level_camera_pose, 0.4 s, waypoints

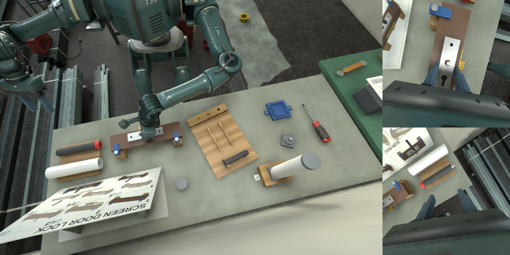R -559 527 301, -5 93 -37, -99 0 12, 56. L -217 661 252, -35 93 -8, -22 0 98, 35. Base. Camera 740, -3 92 38, 100 3 0
R360632325495593463401500512056 L446665313465593492478500598035 B500500500

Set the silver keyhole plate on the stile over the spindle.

L446665313465593493478499598046
